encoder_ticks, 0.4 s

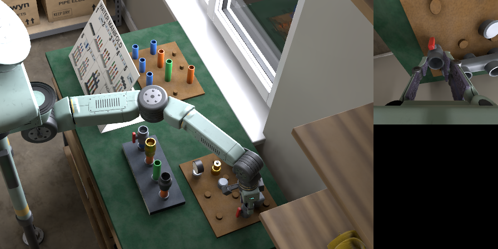R joints 9 96 96 57 89 82 128, 800 -410 818, 17 -4 -98, 24 97 0, 33. Torso joints 611. Base. Camera 121 -1113 2431, 30 53 -79, 91 -40 8
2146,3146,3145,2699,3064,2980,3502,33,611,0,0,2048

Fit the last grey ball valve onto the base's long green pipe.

2145,3162,3137,2698,3054,2996,3505,0,611,0,0,2048
